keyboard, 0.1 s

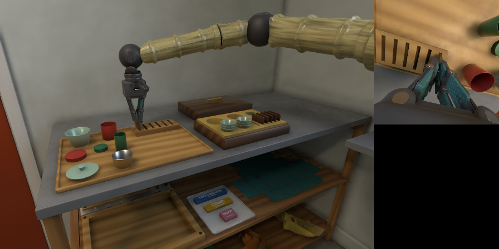R -200 279 814, 0 100 0, -89 0 -45, 5. Camera 349, 0 36 93, 100 1 0

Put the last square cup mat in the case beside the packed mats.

> x5
